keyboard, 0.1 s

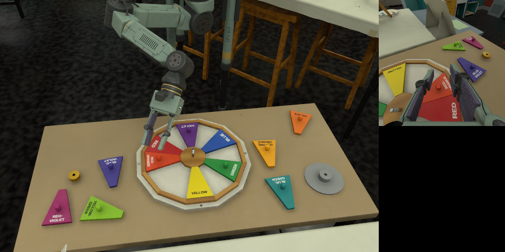R -101 727 641, -31 60 -74, -92 0 39, 36. Base. Camera 830, 0 72 70, 100 0 0

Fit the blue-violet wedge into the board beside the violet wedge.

> a21 f1 w5 q2
